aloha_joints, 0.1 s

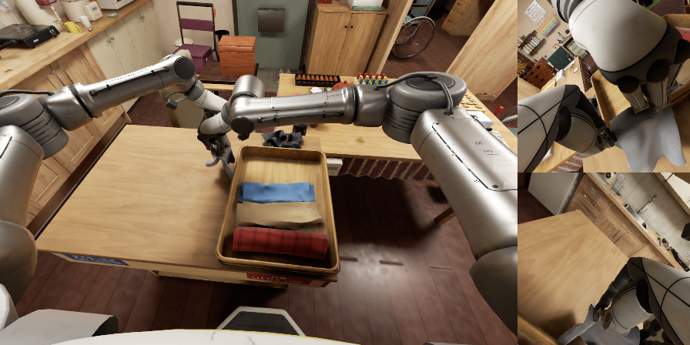R joints 84 24 -83 95 80 -43 -3, 595 171 158, 11 0 -99, -1 100 0, 0, tips 17 39 134, 19 52 135, 7 49 68, -11 46 60. L joints 67 52 -61 87 106 -62 -50, 697 173 159, 7 1 -100, -1 100 0, 0, tips 17 -43 135, 18 -58 136, 7 -49 68, -11 -47 61. Torso joints 745. Base. Camera 134 7 638, 63 4 -78, 7 -100 0
[1.164, 0.909, -1.064, 1.525, 1.850, -1.089, -0.873, 0.00, 0.017, -0.043, 0.135, 0.018, -0.058, 0.136, 0.007, -0.049, 0.068, -0.011, -0.047, 0.061, 1.462, 0.423, -1.443, 1.665, 1.395, -0.742, -0.045, 0.00, 0.017, 0.039, 0.134, 0.019, 0.052, 0.135, 0.007, 0.049, 0.068, -0.011, 0.046, 0.060, 0.745, 0.000, 0.000, 0.000]

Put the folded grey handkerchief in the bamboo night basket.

[1.153, 0.893, -1.069, 1.546, 1.816, -1.052, -0.863, 0.00, 0.022, -0.081, 0.114, 0.027, -0.017, 0.112, 0.007, -0.048, 0.068, -0.011, -0.047, 0.061, 1.444, 0.451, -1.451, 1.695, 1.361, -0.734, -0.028, 0.00, 0.022, 0.076, 0.116, 0.026, 0.015, 0.111, 0.007, 0.048, 0.067, -0.011, 0.046, 0.060, 0.745, 0.000, 0.000, 0.000]
